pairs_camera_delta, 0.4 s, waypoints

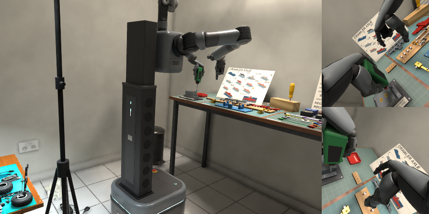R 442 -231 1855, -5 97 22, 34 -19 92, 51, tips 17 1 124, 28 92 125, 6 44 75, -13 41 66. L 302 -250 1914, -1 97 24, -86 11 -50, 36, tips 16 -18 123, 26 -70 124, 6 -70 125, -16 -87 121. Base. Camera 1135, 5 -98 -21

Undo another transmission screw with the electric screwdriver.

R: position x=-1 y=+0 z=-1 rotation rx=+0.1 ry=+0.0 rz=-0.1 thumb thumb_x=+0 thumb_y=+0 thumb_z=+0 index index_x=+0 index_y=+0 index_z=-1 middle middle_x=+0 middle_y=+0 middle_z=+0 ring ring_x=+0 ring_y=+0 ring_z=+0 | L: position x=-17 y=+8 z=-9 rotation rx=+0.1 ry=+0.1 rz=-0.6 grip=-15 thumb thumb_x=+6 thumb_y=-37 thumb_z=-12 index index_x=-2 index_y=+24 index_z=-8 middle middle_x=+0 middle_y=+15 middle_z=-6 ring ring_x=+0 ring_y=+0 ring_z=+0 | base forward=+0 left=+0 turn_left=-0.1
